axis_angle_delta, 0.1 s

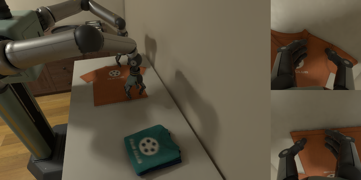R 607 -87 29, -1 0 -100, -100 -6 1, 51, tips 0 -35 145, 23 33 146, 0 33 146, -23 33 146. L 585 286 31, -2 0 -100, 100 5 -2, 50, tips 0 35 144, 23 -33 146, 0 -33 146, -23 -33 146. Base. Camera 484 -807 666, 13 76 -64, 98 -18 -1

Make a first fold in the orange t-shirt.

right position: 0.0 0.1 -0.4; rotation: -0.07 -0.92 -0.40 0.1; gripper: 5.0; thumb: 0.0 0.0 0.0; index: 0.0 0.0 0.0; middle: 0.0 0.0 0.0; ring: 0.0 0.0 0.0
left position: -0.1 0.0 -0.4; thumb: 0.0 0.0 0.0; index: 0.0 0.0 0.0; middle: 0.0 0.0 0.0; ring: 0.0 0.0 0.0
base: 0.0 0.0 0.0
